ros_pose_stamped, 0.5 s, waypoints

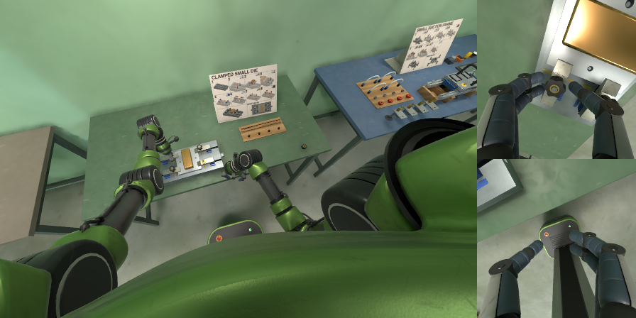R 388 -70 111, 0 0 -100, -26 -97 0, 41, tips 0 -30 146, 12 28 146, -12 29 147. L 619 245 93, 13 4 -99, -95 -30 -14, 37, tips 0 28 145, 12 -27 147, -12 -27 146. Base. Camera 94 -15 957, 42 -11 -90, -25 -97 0
right_pose: {position: {x: 0.3880, y: -0.0701, z: 0.1109}, orientation: {x: 0.992, y: -0.130, z: -0.002, w: 0.001}}
right_gripper: {position: 0.0410}
right_thumb: {thumb_x: 0.0000, thumb_y: -0.0297, thumb_z: 0.1458}
right_index: {index_x: 0.0115, index_y: 0.0283, index_z: 0.1465}
right_middle: {middle_x: -0.0115, middle_y: 0.0285, middle_z: 0.1466}
left_pose: {position: {x: 0.6194, y: 0.2450, z: 0.0927}, orientation: {x: -0.804, y: 0.591, z: -0.041, w: 0.055}}
left_gripper: {position: 0.0374}
left_thumb: {thumb_x: 0.0000, thumb_y: 0.0278, thumb_z: 0.1451}
left_index: {index_x: 0.0115, index_y: -0.0268, index_z: 0.1465}
left_middle: {middle_x: -0.0115, middle_y: -0.0266, middle_z: 0.1464}
base: {forward: 0.0000, left: 0.0000, turn_left: 0.000}

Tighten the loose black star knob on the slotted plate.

right_pose: {position: {x: 0.3877, y: -0.0702, z: 0.1110}, orientation: {x: 0.992, y: -0.130, z: -0.002, w: 0.001}}
right_gripper: {position: 0.0412}
right_thumb: {thumb_x: 0.0000, thumb_y: -0.0296, thumb_z: 0.1459}
right_index: {index_x: 0.0115, index_y: 0.0281, index_z: 0.1465}
right_middle: {middle_x: -0.0115, middle_y: 0.0281, middle_z: 0.1465}
left_pose: {position: {x: 0.6228, y: 0.2460, z: 0.0925}, orientation: {x: -0.998, y: 0.013, z: 0.001, w: 0.064}}
left_gripper: {position: 0.0372}
left_thumb: {thumb_x: 0.0000, thumb_y: 0.0278, thumb_z: 0.1450}
left_index: {index_x: 0.0115, index_y: -0.0262, index_z: 0.1464}
left_middle: {middle_x: -0.0115, middle_y: -0.0267, middle_z: 0.1463}
